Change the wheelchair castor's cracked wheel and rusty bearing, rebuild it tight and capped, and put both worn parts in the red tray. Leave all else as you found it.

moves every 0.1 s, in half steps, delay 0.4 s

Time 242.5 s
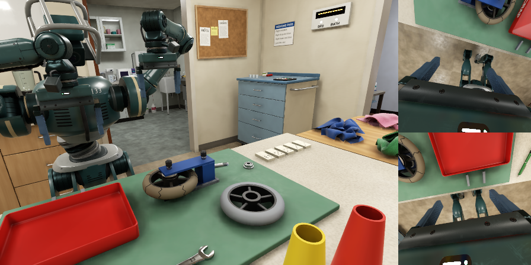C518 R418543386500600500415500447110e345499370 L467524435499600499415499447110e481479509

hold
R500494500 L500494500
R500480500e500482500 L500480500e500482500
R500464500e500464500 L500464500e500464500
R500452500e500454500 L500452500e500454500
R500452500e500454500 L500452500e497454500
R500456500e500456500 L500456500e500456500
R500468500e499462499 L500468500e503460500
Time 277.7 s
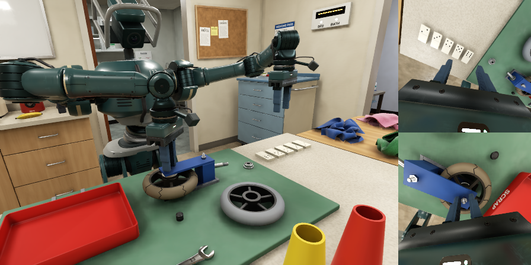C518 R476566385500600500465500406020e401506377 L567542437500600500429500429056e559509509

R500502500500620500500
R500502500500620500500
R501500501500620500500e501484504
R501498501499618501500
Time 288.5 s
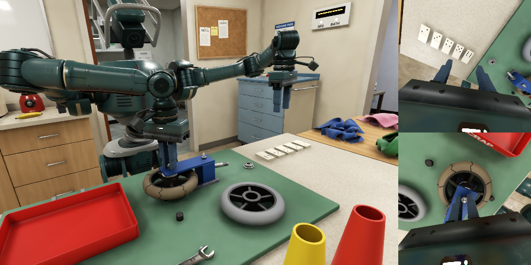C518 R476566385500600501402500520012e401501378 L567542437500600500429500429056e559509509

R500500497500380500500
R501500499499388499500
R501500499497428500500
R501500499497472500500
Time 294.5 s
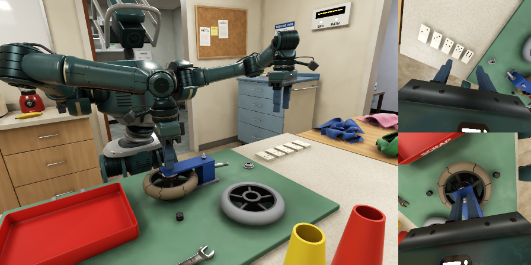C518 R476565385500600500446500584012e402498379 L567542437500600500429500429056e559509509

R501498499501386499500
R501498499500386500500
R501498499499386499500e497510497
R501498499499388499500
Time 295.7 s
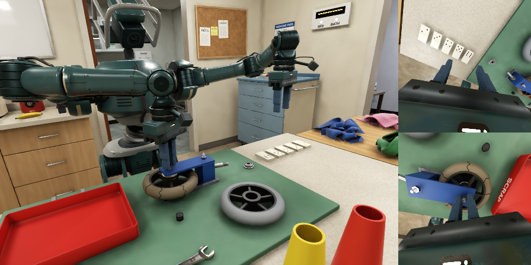C518 R476565385500600500443500418012e401506377 L567542437500600500429500429056e559509509

R502470496500508500500
R510464485500544500500e510476507
R521472472500582500500e521476511
R530490461499604501500e528486512
R534510457500608500500e535498511
R535524456499608499500
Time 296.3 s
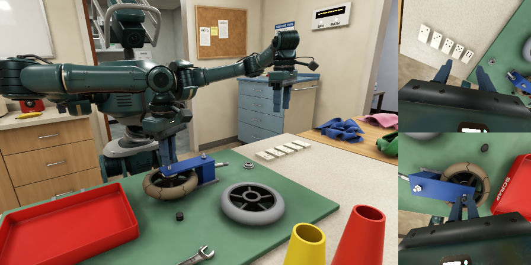C518 R477561385500600500439500421012e402503378 L567542437500600500429500429056e559509509

R535530456499608499500
R532536459499610501500
R531538460499610501500
R525544465499608501500
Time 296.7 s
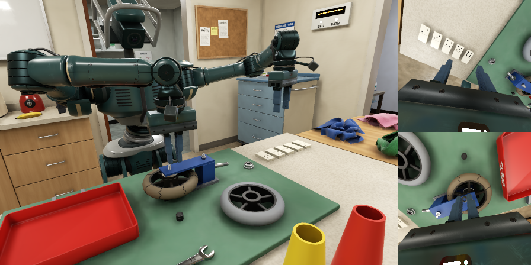C518 R483560376500600501401500484012e409502380 L567542437500600500429500429056e559509509

R521550470499608499500
R516556479499608499500
R512558486497604500500
R506552495499578501500
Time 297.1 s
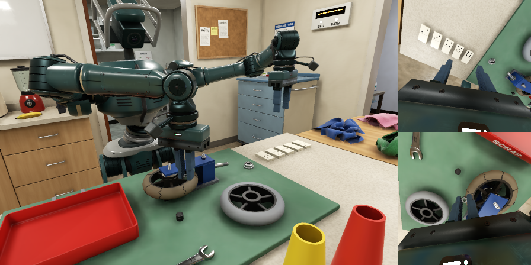C518 R490567368500600500420499560012e417507383 L567543437500600500429500429056e559509509

R501542499500548500500
R500528500500522500500
R499518501500506500511
R500508500
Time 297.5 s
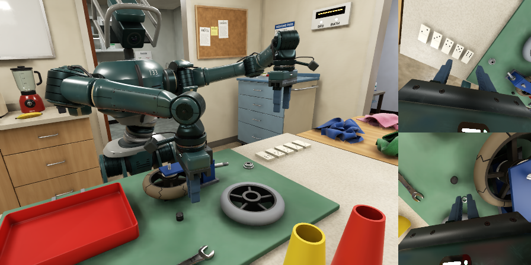C518 R493579364500600500483500599012e422513385 L567542437500600500429500429056e559509509

hold
hold
hold
hold
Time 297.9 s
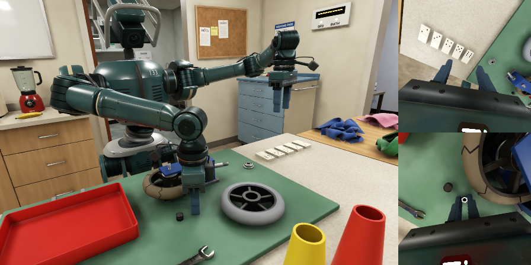C518 R493584364500600500497500600022e422515385 L567542437500600500429500429056e559509509

R500476500500518500500
R501450504500538500503e497462503
R504430521499570501500
R507426540499598501500
R512432557500610500500
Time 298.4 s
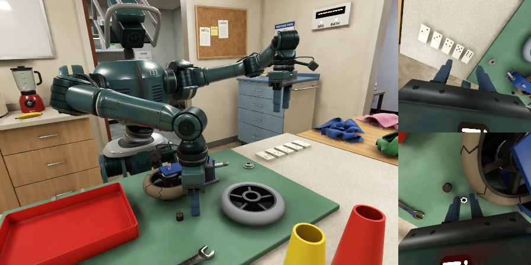C518 R493583364500600500502500600023e422514385 L567543437500600500429500429056e559509509

R513444567500612500500
R516452575500616500500
R516456578499616501500
R516462578500614500500e516446532
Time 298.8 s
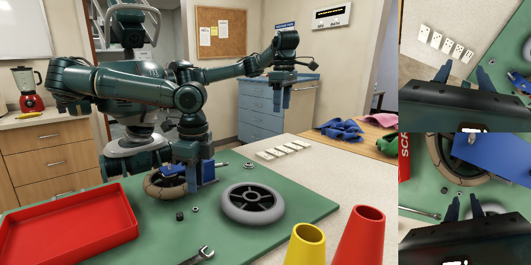C518 R495568371500600500561500579026e421503386 L567542437500600500429500429056e559509509

R515468577500612500500
R513490567501602501500
R510512551501584501500
R505516526500550500500
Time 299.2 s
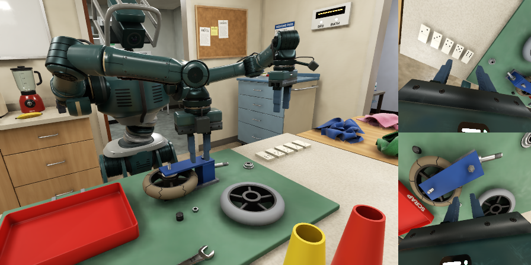C518 R498559388500600499600500508026e423492391 L567542437500600500429500429056e559509509

hold
hold
R500500500
hold
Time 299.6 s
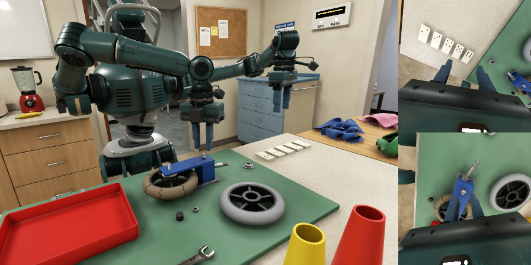C518 R500559398500600500587500451026e426487396 L567543437500600500429500429056e559509509

hold
R499500501
hold
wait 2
R501520501
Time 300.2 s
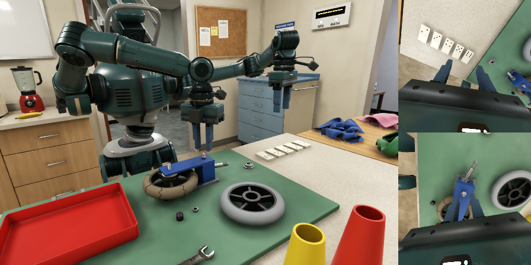C518 R500559399500600500587500450026e426487396 L567542437500600500429500429056e559509509

R500538503
R500538503501500501500
R501524501
R500512500
R500508500
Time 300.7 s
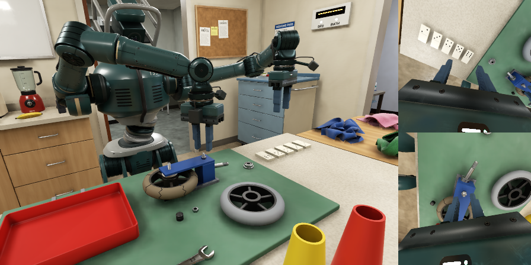C518 R500562399500600500587500450026e427488396 L567542437500600500429500429056e559509509

hold
hold
R500500500500500500481
hold
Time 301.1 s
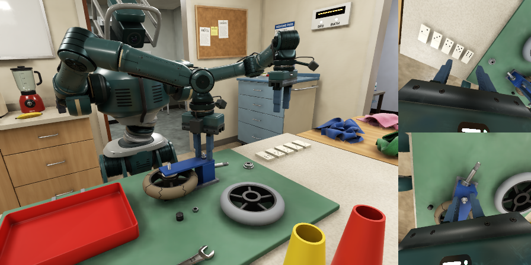C518 R500566399500600500587500450026e427490396 L567542437500600500429500429056e559509509

hold
hold
hold
hold
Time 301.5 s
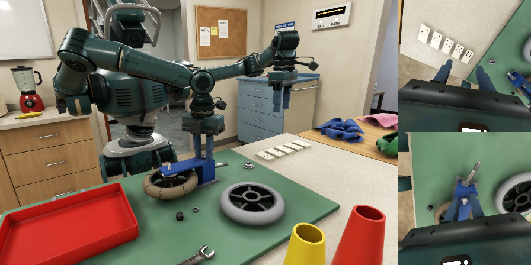C518 R500567399500600500587500450018e428490396 L567542437500600500429500429056e559509509

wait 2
R500500500500452500500
R500500500501404499500
R500498500501382499500
R501498499501382499500
R501498499501382499500
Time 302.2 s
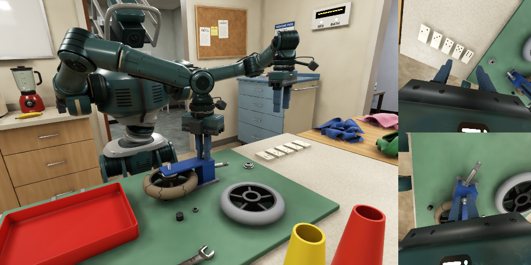C518 R500567399500600500588500453012e427491395 L567542437500600500429500429056e559509509

R501498499501380499500
R501498499500380497500e495512491
R501498499500382497500
R501498499501380499500
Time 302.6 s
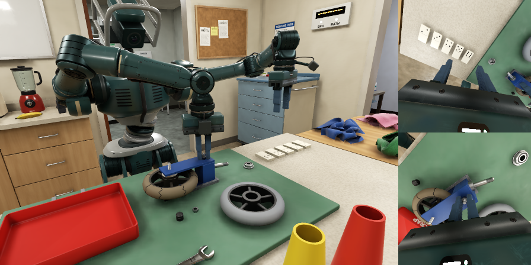C518 R499567399499600500594500535012e426496392 L567542437500600500429500429056e559509509

R503498500501380499500
R503498500501380499500
R503498500501380499500
R503498500501382499500
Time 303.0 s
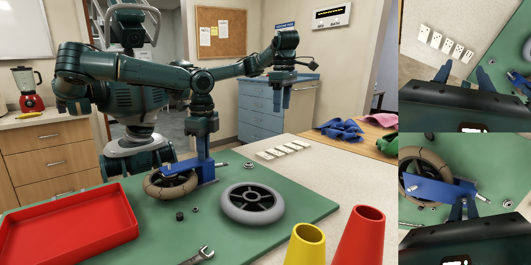C518 R499567399500600500533500594012e426499390 L567542437500600500429500429056e559509509

R503498500501380499500
R501498501501380499500
R501498501501380499500
R501498501501382499500e497506497
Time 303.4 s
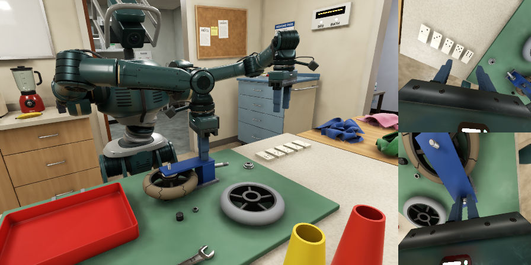C518 R499567399500600500448500586012e425503389 L567542437500600500429500429056e559509509

R501498501500382500500
R501498501500380500500
R501498501501380499500
R500498500501380499500
